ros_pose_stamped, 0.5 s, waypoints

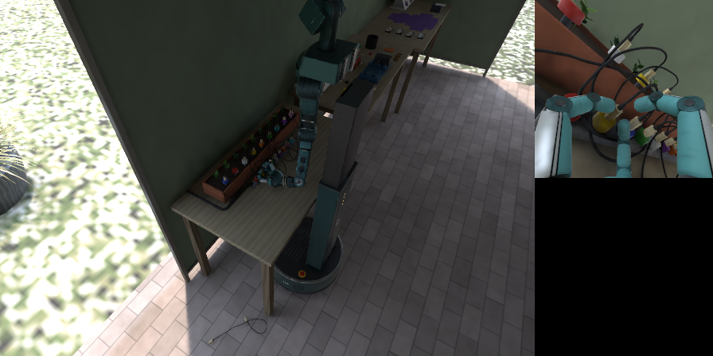R 311 38 888, 97 -26 -2, -25 -93 26, 30, tips 0 -22 136, 22 12 136, -20 12 136. Base. Camera -396 1081 2154, 37 -57 -73, -85 -53 -1
pose: {position: {x: 0.3109, y: 0.0377, z: 0.8880}, orientation: {x: 0.713, y: 0.000, z: 0.678, w: 0.182}}
gripper: {position: 0.0305}
thumb: {thumb_x: 0.0000, thumb_y: -0.0224, thumb_z: 0.1363}
index: {index_x: 0.0216, index_y: 0.0124, index_z: 0.1359}
middle: {middle_x: -0.0202, middle_y: 0.0117, middle_z: 0.1361}
base: {forward: 0.0000, left: 0.0000, turn_left: 0.000}

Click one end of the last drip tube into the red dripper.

pose: {position: {x: 0.3034, y: 0.0400, z: 0.8916}, orientation: {x: 0.712, y: 0.001, z: 0.678, w: 0.182}}
gripper: {position: 0.0327}
thumb: {thumb_x: 0.0000, thumb_y: -0.0249, thumb_z: 0.1369}
index: {index_x: 0.0212, index_y: 0.0119, index_z: 0.1370}
middle: {middle_x: -0.0209, middle_y: 0.0125, middle_z: 0.1366}
